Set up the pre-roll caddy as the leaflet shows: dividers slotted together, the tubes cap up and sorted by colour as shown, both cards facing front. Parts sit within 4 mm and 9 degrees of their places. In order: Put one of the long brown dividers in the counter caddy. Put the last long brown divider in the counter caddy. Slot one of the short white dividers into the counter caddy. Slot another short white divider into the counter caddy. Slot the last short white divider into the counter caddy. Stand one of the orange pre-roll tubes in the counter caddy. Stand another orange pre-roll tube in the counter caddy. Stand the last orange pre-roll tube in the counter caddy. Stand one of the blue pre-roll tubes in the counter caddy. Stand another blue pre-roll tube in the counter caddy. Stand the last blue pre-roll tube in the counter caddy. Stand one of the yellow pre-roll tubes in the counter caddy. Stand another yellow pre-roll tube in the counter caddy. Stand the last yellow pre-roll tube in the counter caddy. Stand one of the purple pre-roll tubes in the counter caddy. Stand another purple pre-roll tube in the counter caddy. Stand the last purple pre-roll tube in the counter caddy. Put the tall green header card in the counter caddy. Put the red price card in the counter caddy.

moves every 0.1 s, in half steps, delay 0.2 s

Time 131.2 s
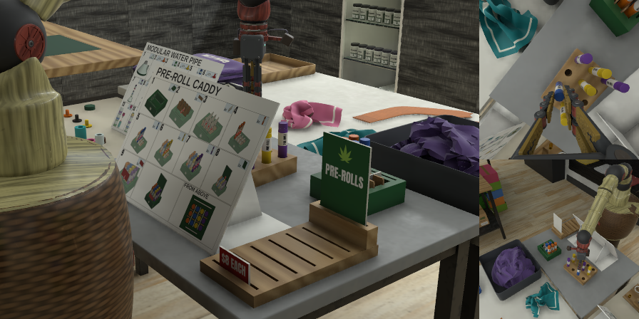C520 R510612647500600501488501401020e464489568

R498446498
R500466498
R500480498
R500490496
R498494496
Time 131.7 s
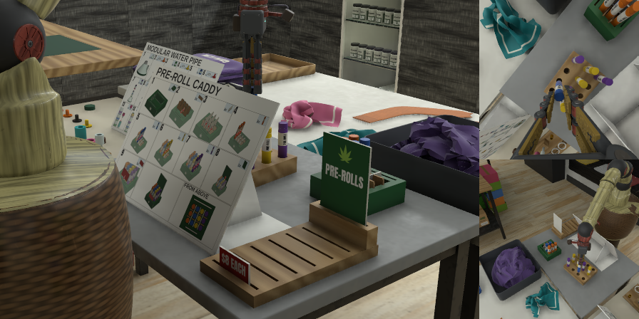C520 R510599647500600500488500401020e462482565

hold
hold
R500482496
R504466492
R517446474
R531436455
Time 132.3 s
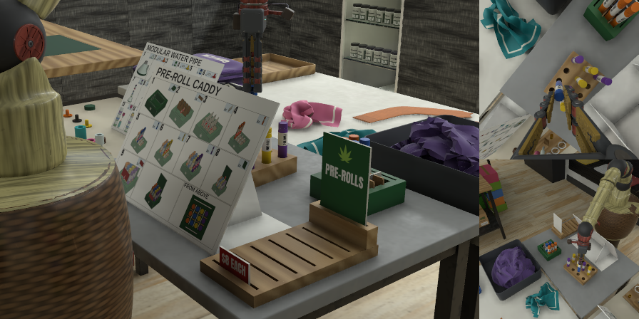C520 R510598647500600500488500401020e462481564

R547440435
R558456421
R562474415
R564480415
R564486415498500500500
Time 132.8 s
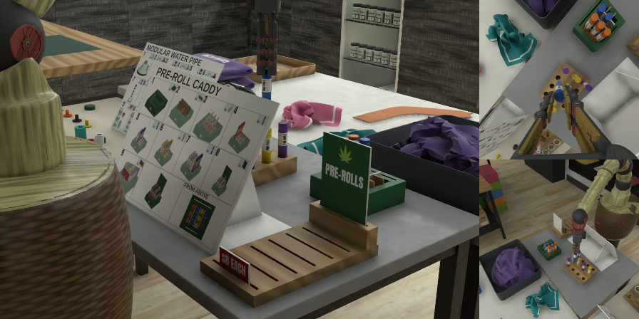C520 R520585635500600501488501401020e464472555

R562486413
R564484413
R564484413
R564486413
R564490413
